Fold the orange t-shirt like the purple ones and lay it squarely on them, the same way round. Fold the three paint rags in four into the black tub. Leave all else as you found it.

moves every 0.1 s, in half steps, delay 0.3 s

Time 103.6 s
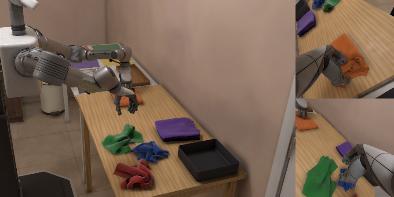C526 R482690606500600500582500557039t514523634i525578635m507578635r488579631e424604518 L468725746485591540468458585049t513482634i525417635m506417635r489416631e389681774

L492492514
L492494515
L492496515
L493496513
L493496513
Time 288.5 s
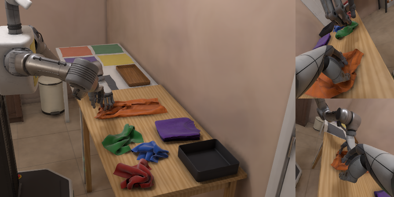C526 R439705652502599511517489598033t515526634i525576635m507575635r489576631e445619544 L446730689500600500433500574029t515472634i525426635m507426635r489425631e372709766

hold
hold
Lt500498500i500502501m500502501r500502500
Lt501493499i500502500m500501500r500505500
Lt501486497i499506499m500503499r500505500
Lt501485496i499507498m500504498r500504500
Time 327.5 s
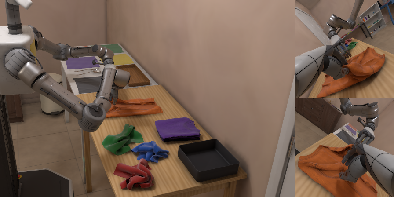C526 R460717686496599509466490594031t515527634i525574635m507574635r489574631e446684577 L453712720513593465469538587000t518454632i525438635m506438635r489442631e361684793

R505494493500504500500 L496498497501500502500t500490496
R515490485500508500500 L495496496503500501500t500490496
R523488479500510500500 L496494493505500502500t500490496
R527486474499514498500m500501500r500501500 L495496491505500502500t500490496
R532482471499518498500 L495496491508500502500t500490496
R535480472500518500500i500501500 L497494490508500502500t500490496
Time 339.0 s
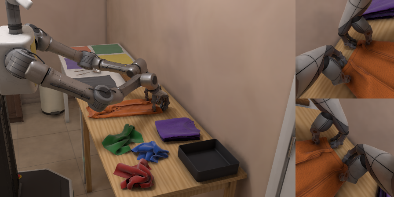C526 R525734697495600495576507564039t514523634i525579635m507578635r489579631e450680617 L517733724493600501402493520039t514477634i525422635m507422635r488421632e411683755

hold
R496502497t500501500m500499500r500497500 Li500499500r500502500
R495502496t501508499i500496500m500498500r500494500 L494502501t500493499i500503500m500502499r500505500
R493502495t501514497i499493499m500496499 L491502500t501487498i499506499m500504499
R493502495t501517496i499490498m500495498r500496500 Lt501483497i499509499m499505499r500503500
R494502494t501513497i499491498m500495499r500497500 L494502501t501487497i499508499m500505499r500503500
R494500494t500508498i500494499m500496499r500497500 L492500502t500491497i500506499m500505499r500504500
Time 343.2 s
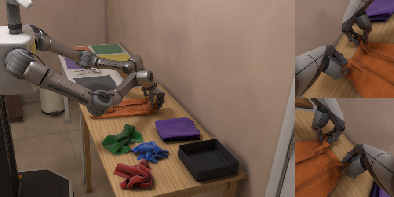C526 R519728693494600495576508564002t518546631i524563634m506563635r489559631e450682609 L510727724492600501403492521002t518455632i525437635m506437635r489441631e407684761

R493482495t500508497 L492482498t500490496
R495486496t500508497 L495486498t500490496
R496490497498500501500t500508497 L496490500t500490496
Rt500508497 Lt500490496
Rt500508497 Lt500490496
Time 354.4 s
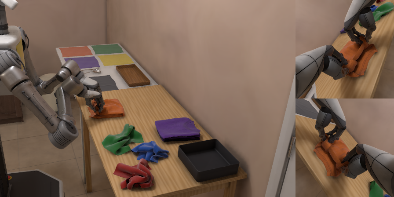C526 R437725670517598501575486564001t518546631i524563635m506563635r489559631e416701568 L429725702516598507403515521001t518455632i525437635m506438635r489441631e334727738

R491502491502498504500t499504499m500497499 L488502502497502504500t499504501i499501500m500499500r500495500
R490502490502498504500t499500500i500496499m500499499r500503500 L486500503497502504500t498511502i500496500m500495500r500491500
R490500490503498505500t498494502i499500500m501501500r500505500 L486500503496502505500t498509502i500499500m500497500r500495500
R489500492501498506500t498487502i500507501m501506500r500510500 L487502500495502503500t498509501i500495500m500496500r500495500
R490500494500498504500t498491502i500503501m500503501r500505500 L489502501496502502500t499503500i500498500m500498500r500498500
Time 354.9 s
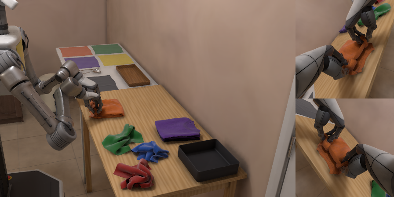C526 R435726669516599503575486565001t518545632i525563635m506563635r489559631e414702566 L427726703515599505403513522004t517457633i525437635m506437635r488438631e331727738

R493500495502500504500t499492501i500505500m500504500r500505500 L492500502497500504500t499504500i500495500m500495500r500495500
Rt500498500i500501500m500501500r500501500 L494498501t500501500i500498500m500498500r500498500
R498498501503500501500t499496500i500504500m500504500r500505500 L499498498497500499500t499504500i500496500m500496500r500496500
R502496504t500499500i500501500m500501500r500501500 L503496496t500502500i500499500m500498500r500498500
R503494505504500498500t499496500i500504500m500504500r500504500 L505494497496502497500t499505500i500496500m500495500r500495500
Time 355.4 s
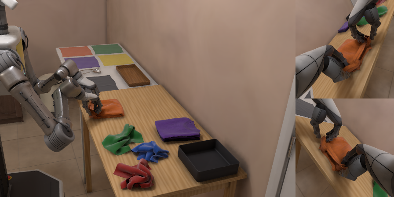C526 R433727667511599504575489565019t516533634i525568635m507568635r489568631e413702563 L424727703512599502403511522021t516468634i525431635m506430635r488430631e329727740

R504494507505498497500t500499500i500501500m500501500r500501500 L508494498495500496500t500502500i500498500m500498500r500498500
R504494507506498499500t499496500i500504500m500505500r500504500 L510494497496500493500t499504500i500495500m500496500r500496500
R506492506506500499500t500499500i500501500m500502500r500501500 L511494494497500495500t500502500i500498500m500499500r500499500
R505494504505500497500t499496500i500504500m500504500r500504500 L509494495496500497500t499505500i500496500m500496500r500496500
R502496504505500497500t499494500i500506500m500506500r500506500 L505494497496500497500i500496500m500496500r500496500
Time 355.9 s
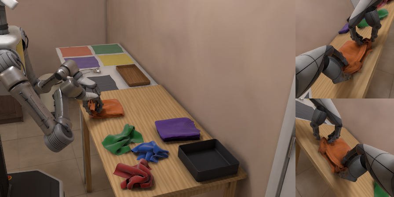C526 R434726669512599508574486565026t515529634i525572635m507572635r489572631e412702563 L426726703514599498404514522030t515472634i525426635m507426635r488426631e329727739

R499498503 L502496499
R498498501 Lt500502500
hold
hold
hold
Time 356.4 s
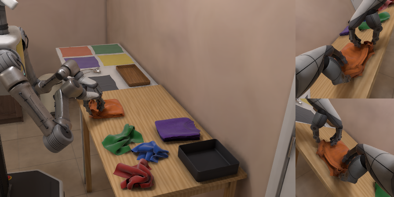C526 R435725670513598512574482565040t514523634i525579635m507579635r489580632e411703562 L428725702517599496404517522040t514477634i525421635m507421635r488420631e329728739

hold
R498498501
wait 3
R498502501 L497502499
R498506501 L497506499
R497510499 L498510501
R497512499 L498512501
R497514499 L500514500
R497516499e498500496 L499516498
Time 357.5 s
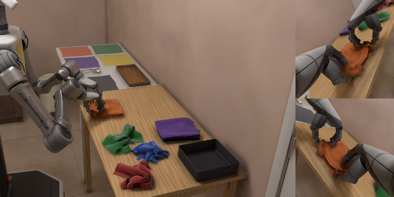C526 R435726670513598512574482565041t514522634i525579635m507580635r489580632e411703562 L428726702517599496404517522042t514478634i525420635m507420635r488420631e329728739

R498516501 L497516499
R500516500 L498516501
R500514500 L498514501
R499512498 L497512499
R497510499 L497510499
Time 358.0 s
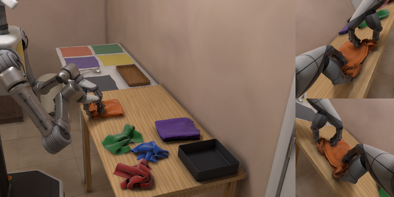C526 R435730670513598512574482565041t514522634i525579635m507580635r489580632e410704561 L428730702517599496404517522042t514478634i525420635m507420635r488420631e326728738

R497508499 L500508500m500500501
hold
Rt500499500
Lm500501500
hold
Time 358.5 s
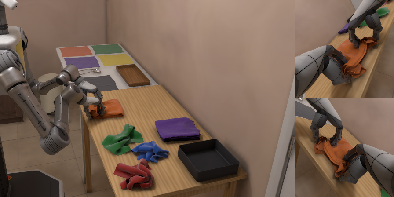C526 R435733670514598512574482565041t514523634i525580635m507580635r489580632e408705561 L428732702517598496404517522042t514479634i525420635m507420635r488420631e324728738

Rm500499500 Lt500499500
Rt500501500i500498500m500498500r500498500 Lt500498500i500501500m500502500r500501500
R499504503t500504500i500497500r500496500 Lt500496500m500501500r500504500
R502504504t501512498i499493499m500497499r500495500 L502504499499500498500t501488498i499506499m500503499r500505500
R502504504502500499500t502520496i499489498m500495499r500496500 Lt502481496i499510499m500506499r500504500
R502502504503500496500t501519496i499490498m500494499r500496500 L502504499498500496500t501482495i499510498m500507499r500503500
R501500502503500496500t500512497i500492498m500494499r500496500 L502502499500500496500t500487496i500508498m500506499r500504500
R500500500503500496500t499507498i500493498m500494499r500495500 L500502500500500496500t499492498i500506498m500506499r500504500
R501500502503500496500t499505499i500494499m500495500r500496500 L500502500498500496500t499495499i500505499r500504500
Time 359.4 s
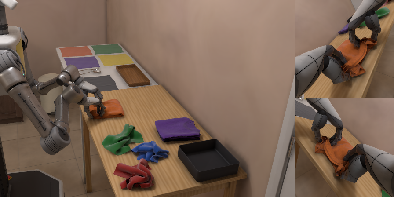C526 R435733670513598512574482565024t516534632i524572635m507577634r489575632e408705561 L428733702518598496404518522026t516467632i524426635m507423634r488425631e324728738

R501500502504500495500t499505499m500495500r500496500 L502502499498500496500t499496500m500505500
R501500502504500495500t499506498i499495499m500495499r500497500 L502502499500500496500t499496499i500504500m499505500r500503500
R501500502504500495500t499507498i499494499m500495499r500496500 L502502499499500494500t499495499i500504500m499505500
R501500502504500495500t499507498 L502502499497500495500t499494498i499505499m500505499r500503500
R499500503504500495500t500507498i500494499 L500502500497500495500t499493498i499506499m500505499r500503500
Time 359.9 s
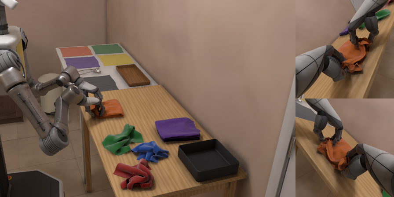C526 R436733671517597515573477564007t518544631i524565633m507570634r489568632e407706561 L430733701522597495405523522009t518456630i524434633m507429634r488430631e322728737

R502500504506502494500t500509497i500493498m499495499r500498500 L500504500498500492500t500493498
R502500504506502494500t500510497r500498500 L503504501498500492500t500493498m500505500r500502500
R501500502505500493500t500510497i499493498 L503502501499500494500t500492497i500506498m500505499r500502500
R501500502t500510497m500495499r500498500 L503502501500498496500t500491497i500507498m500505499r500502500
R501500502t500511496i499492497 L502502499t500491497m500505499r500502500
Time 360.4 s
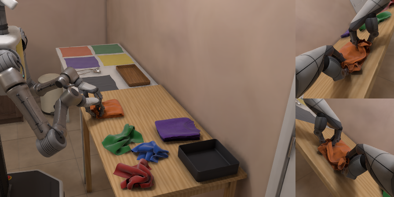C526 R437733672521596519572472563005t518544631i524563634m506567634r489564632e404708560 L430733701528596493407529522006t518456631i524436634m506432634r488434631e319729737

R501500502502500499500t500511496i499491497m500494498r500498500 L500502500499500498500t500491497i499507498
Rt500510496 Lt500490497
Rt500510496 Lt500490497i499507498m500505499r500501500
Rt500511496 Lt500490496i499508497r500502500
Rt500512496 Lt500489496m500506498
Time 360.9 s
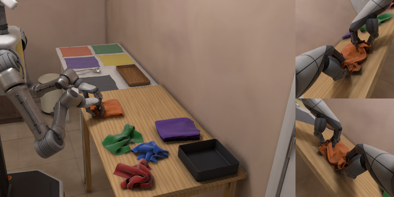C526 R437733672525595521571468562004t518544632i525563634m506566635r489561632e402708559 L431733701532594493408533521004t518456631i525436634m506434635r488437631e317729736

Rt500512496 Lt500489496i499509497r500502500
Rt500512495i499491497 Lt500489496
Rt501512495i499490497m500494498r500499500 Lt500489496
Rt500512495 Lt500489496
Rt500512496 Lt500489496
Rt501512496 Lt500489496
Rt501513495m500494498 Lt500489496
Rt501513495m500493498r500499500 Lt500489496
Rt501513495 Lt500489496
Rt501513495i498490497 Lt500489496
Rt501513495 Lt500489496
Rt501514495i498489496r500499499 Lt500489496
R500500500t501514495 L500502500t500489496
R501496502t501514494m500493497 L500498500t500489496
R503492501t501514494r500499500 L500494500t500489496m499506498
R503486501t501514494 L503490501t500488496
R502482499t501514494 L503484501t500488496
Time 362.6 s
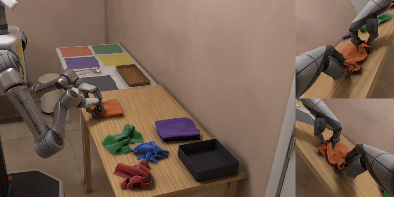C526 R437733672525594521571467562004t518544633i524563635m506565636r489559631e402709559 L431733701532594493408533521004t518456632i525437634m507434635r488439632e317729736

R502480499t501514494e516488500 L501480502t500488495m500506498r500501500
R502478499t501514495 L501478502t500488495i498510497
R503476501t501514495 L504476503t501488495
R503476501t501515495 L504476503t501488496
R502478499t501515494 L501476502t501488496r500501500
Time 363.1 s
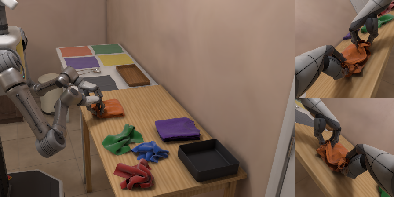C526 R438730672525594522571467562003t518544632i524562635m507564635r489558631e404707559 L432730701532594493408533521003t518455632i525436635m506436635r488440632e319729736

R502478499t501515494 L501476502t501487495m500506498
R502478499t501515494 L501480502t501487495
R502482499t501515494 L503484501t501487495i499511497
R502486499t501515494 L501486502t501487495
R500490500t501515494 L500490500t501486495i499511496r500501500
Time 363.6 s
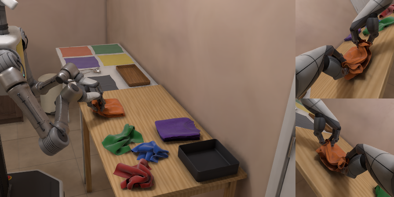C526 R439724672525595521571467562003t518544633i524562635m507564635r489558631e408705560 L433723702532594493408533521003t518455632i524436635m506436635r488441632e324728738

R500494500t501515494 L500494500t501486495i499511496m500507498
Rt501515494 Lt501486495
Rt501515494 Lt501485494i499511496m500507497r500501500
Rt501515494 Lt501485494i498512496
Rt501515494 Lt501485494
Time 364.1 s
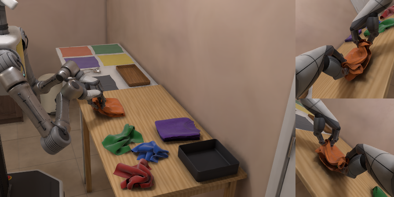C526 R440721672525595521571467562003t518544633i524562635m507564635r489558631e409704560 L434721702532594493408533521002t518456633i525437635m506437636r488442632e326728739

Rt501515494 Lt501485494
Rt501515494 Lt501485494
Rt501515494 Lt501485494
R501498502t501515494 L500498500t501485494 B499500500
R504498503t501515494 L504498503t501484494 B497500500
R506498503t501515494 L506498503t501484494 B495500500
R509498504t501515494 L509498504t501484494 B493500500
R514498504t501515494 L514498504t501484494r500501500 B492499500
R518498504t501515494 L518498504t501484494m499507497 B490499500
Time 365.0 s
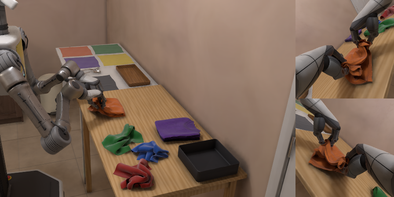C526 R440721673525595521571467562003t518544633i524562635m507564635r489558631e409704560 L434721702532595493408533521002t518456633i524437636m507437636r488443632e326728739

R521498505t501515494e515486503 L521498505t501484494 B489499500
R522498506t501515494 L522498506t501484494m500507497 B488500500
R524498507t501515494 L523498508t501484494 B486500500
R525498509t501515494 L525498509t501484494 B485499500
R525498509t501515494 L525498509t501484494 B485499500
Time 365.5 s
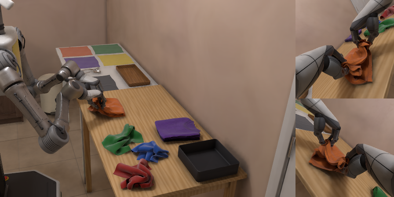C526 R440721672525595521571467562003t518544633i524562635m507564635r489558631e407702560 L434721702532595493408533521002t518456633i524437636m506437636r488444632e326727738

R527498508t501515494 L527498508t501484494i499513495 B484499500
R530498509t501515494 L528500510t501484494m499508497 B484499500
R528496510t501515494 L528496510t501484494 B484499500
R528498510t501515494 L528496510t501484493 B484499500
R527498508t501515494 L528498510t501483493r500501500 B484499500
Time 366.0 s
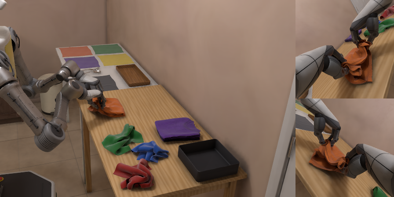C526 R440721672524595521571468562003t518544633i524562635m507564635r489558631e403700560 L434721702532595493408532521002t518455633i525437636m507437636r488444632e324726737

R527498508t501515494 L527498508t501483493 B485500500
R525498509t501515494e518486508 L524498507t501484493 B486500499
R523498508t501515494e515486508 L524498510t501484493 B486499499
R522496506t501515494 L523498508t501484493 B487499500
R518496504t501515494 L518496504t501483494 B489499500
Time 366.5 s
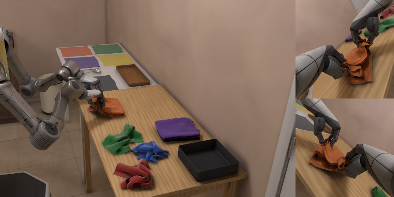C526 R440721673525595521571467562003t518544633i524562635m507564635r489558631e398698560 L434721702532595493408532521002t518456633i526437636m506437636r488444632e322724737

R516500505t501515494 L516498505t501483494 B490500500
R515500506t501515494 L515500506t501483494 B492500500
R510498506t501515494 L509500504t501483493 B494500500
R508496502t501515494 L506498503t501483493 B495499500
Rt501515494 Lt501483493
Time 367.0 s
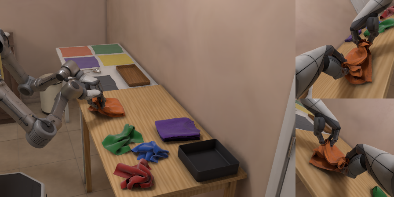C526 R440721672525595521572468562003t518544633i524562635m507564635r489558631e394695560 L434721702532595493408533521002t518456633i526438636m506438636r488444632e321722735

Rt501515494 Lt501483493
Rt501515494 L500498500t501483493
Rt501515494 Lt501483493
Rt501515494 Lt501483493
R497498499t501515494 Lt501483493
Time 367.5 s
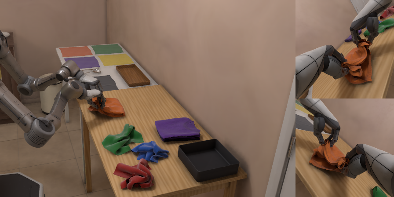C526 R440721672525595521571467562003t518544633i524562635m507564635r489558631e393695560 L433721702532594493408533521002t518456633i526438636m506438636r488444632e320721735

Rt501515494 Lt501483493
Rt501515494 Lt501483493
Rt501515494 Lt501483493
Rt501515494 Lt501483493
Rt501515494 Lt501483493
Rt501515494 Lt501483493
R497502499498500501500t501515494 L499502498501500502500t501483493
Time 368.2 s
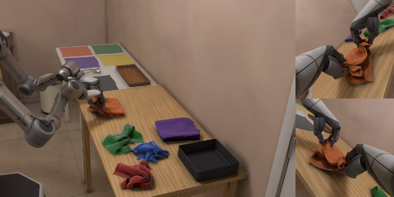C526 R440721672525595521572467562003t518544633i524562635m507564635r489558631e393695560 L434721702532594493408533521002t518456633i526438636m506438636r488444632e320721735

R497506499t501515494 L499506498t501483493
R496510497497498504500t501515494 L498510496500498504500t501483493
R495514498496496505500t501515494 L498514496501498506500t501483493
R495516498496498505500t501515494 L500516496501498506500t501483493
R494516497496498505500t501515494 L500518496501498506500t501483493
R494518497494496506500t501515494 L497518495502498508500t501483493
R495518498494496506500t501515494 L497518495502500508500t501483493
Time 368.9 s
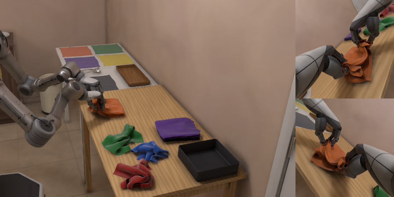C526 R440723672522596519571471564003t518544633i524562635m507564635r489558631e393694560 L434723702529596494407530521002t518456633i526438636m506438636r488444632e321721734

R495518498495498507500t501515494 L500518496502500508500t501483493
R495516498497498506500t501515494 L500518496502498508500t501483493
R495514498496498505500t501515494 L499516494501498506500t501483493
R495512498496498505500t501515494 L498514496501498506500t501483493
R495510498t501515494 L499510498t501483493
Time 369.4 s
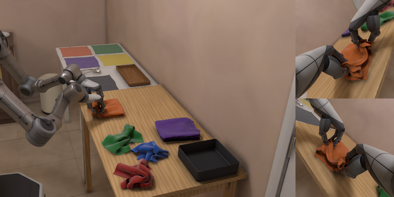C526 R438729671516597515571478567003t518544633i524562635m507564635r489558631e394694560 L434729701522597495405522520002t518456633i526438636m506438636r488444632e323721733

R496508497498498501500t501515494 L499508498501500502500t501483493
R496504497t501515494 L496506497501500502500t501483494
R495500498498500501500t501515494 L492504498t501483494
R493500499t501515494 L489504497t501483493
R490500499t501515494 L486506496t502483493
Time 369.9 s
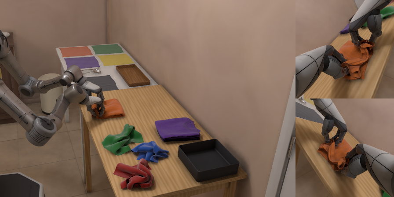C526 R437732671513598513571482568003t518544633i524562635m507564635r489558631e394693560 L434732700518598497403518519002t518456633i526438636m506438636r488445632e324721732

R487500498t501515494 L484506495t502483493
R486500496t501515494 L481504494t501483493
R486500496t501515494 L479504495t501483493
R486500496t501515494 L477506496t501483493
R485500497t501515494 L477506496t501483493
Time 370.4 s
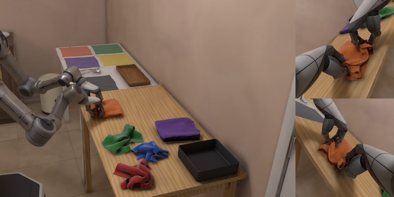C526 R435732670513598512571483568003t518544633i524562635m507564635r489558631e394694560 L431732699518598497403518519002t518456634i526438636m506437636r488445632e322722731

R482500496t501515494 L477504495t501483493
R482500496t501515494e499500494 L476504493t501483493
R484500495t501515494 L477506495t501483493
R485500497t501515494 L477506495t501483493
R484500495t501515494 L474504494t501483493
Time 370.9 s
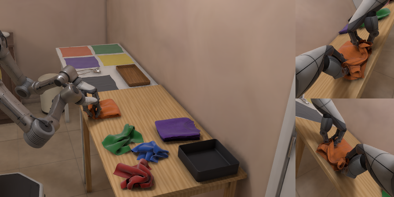C526 R432732669513598512571483568003t518544633i524562635m507564635r489558631e392695559 L426732698518598497403518519002t518456634i526438636m506437636r488445632e318723731

R484500495t501515494 L475504496t501483493
R484502495t501515494 L475506496t501483493
R484502495t501515494 L477506495t501483493
R484500495t501515494 L477504495t501483493
R485500497t501515494 L479504495t501483493
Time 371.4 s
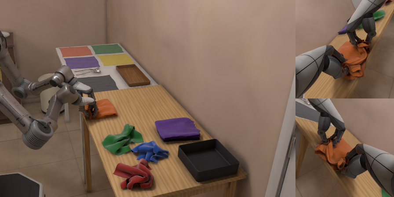C526 R428732668513598512571482568003t518544633i524562635m507564635r489558631e391696557 L420732696518598497403518519002t518456634i526438636m506437636r488445632e314725730

R485502497t501515494 L479506495t501483493
R487502498t501515494 L479506495t501483493
R489500497t501515494 L482504496t501483493
R489500497t501515494 L485504497t501483493
R492502498t501515494 L487506498t501483493
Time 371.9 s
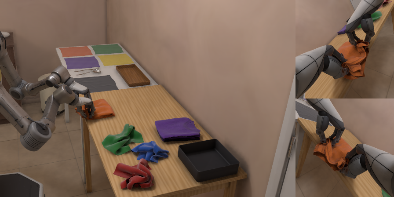C526 R424732667513598512571482568003t518544633i524562635m507564635r489558631e389697556 L415732695518598497403518519002t518456634i526438636m506437636r488445632e309726730

R495502498t501515494 L488506500t501483493
R495500498t501515494 L490504499t501483493
Rt501515494 Lt501483493
Rt501515494 L496506500t501483493
Rt501515494 Lt501483493
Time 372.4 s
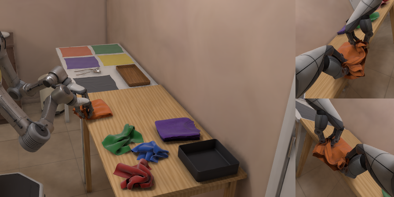C526 R422732666513598512571482568003t518544633i524562635m507564635r489558631e388698555 L412732694518598497403518519002t518456634i526438636m506437636r488445632e307727729

Rt501515494 Lt501483493
Rt501515494 Lt501483493
Rt501515494 Lt501483493
Rt501515494 Lt501483493
Rt501515494 Lt501483493
Rt501515494 L494504501500500504500t501486494i498510496m500506497r500498500
Rt501515494 L489502501500500509500t500494498i498506498m500504498r500496500
Rt501515494 L488500502501498511500t499505500i499500499m501500499r500492500
Rt501515494 L488502502t499508501i499497500m501498500
Rt501515494 L488502502502498504500t499508501r500494500
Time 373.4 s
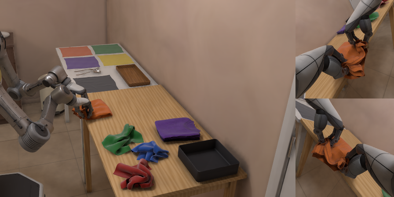C526 R421732666513598512571483568003t518544633i524562635m507564635r489558631e388698555 L411732694516599497403516519002t518456633i526438635m506437636r488444631e307727729

Rt501515494 L488502502501498502500t499507501i500497500m500498500
Rt501515494 L487504500500496500500t499505500i500497500m500497500r500496500
Rt501515494 L488504500500496500500t500502500i500496500m500497500r500496500
Rt501515494 L489504501500496500500t500502500i500496500m500497500r500496500
Rt501515494 L491504500499496498500t500501500i500497500m499498500
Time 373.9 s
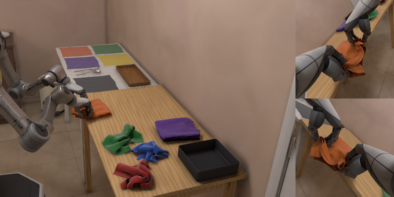C526 R421732666513598512571483568003t518544633i524562635m507564635r489558631e388698555 L408732695512599498402513517016t516466634i525434635m507433635r488435631e307727729

Rt501515494 L490504499498496496500t499503500i500496500m499497500r500496500
Rt501515494 L490504499500496496500i500496500m499497500
Rt501515494 L493506499500496496500t499504500i500496500m500497500r500496500
Rt501515494 L496506500500496496500t499506500i500493499m500495499r500494500
Rt501515494 L495506498498494492500t499509500i500490499m500491499r500492500
